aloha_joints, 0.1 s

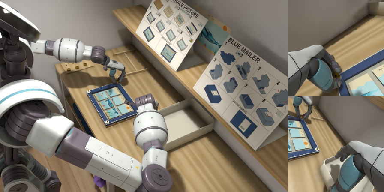R joints 68 45 -78 114 43 -57 38, 616 -52 135, 0 1 -100, 82 58 0, 110, tips 22 -7 153, 34 123 155, 9 123 155. L joints 34 60 -40 104 37 -53 40, 651 388 63, 0 -1 -100, -100 1 0, 15, tips 21 -40 153, 33 -74 154, 8 -76 154. Torso joints 548. Base. Camera -25 -972 1342, 40 61 -68, 86 -51 5
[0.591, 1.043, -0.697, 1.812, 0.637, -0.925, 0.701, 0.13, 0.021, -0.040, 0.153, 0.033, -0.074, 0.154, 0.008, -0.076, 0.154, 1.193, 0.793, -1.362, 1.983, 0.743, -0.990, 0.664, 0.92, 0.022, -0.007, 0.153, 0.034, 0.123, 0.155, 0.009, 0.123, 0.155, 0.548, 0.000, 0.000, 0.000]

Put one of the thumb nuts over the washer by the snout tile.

[0.595, 1.038, -0.698, 1.806, 0.638, -0.926, 0.697, 0.00, 0.021, -0.049, 0.151, 0.032, -0.069, 0.152, 0.009, -0.070, 0.152, 1.193, 0.794, -1.362, 1.983, 0.743, -0.990, 0.664, 0.92, 0.022, -0.007, 0.153, 0.033, 0.123, 0.154, 0.009, 0.123, 0.155, 0.548, 0.000, 0.000, 0.000]
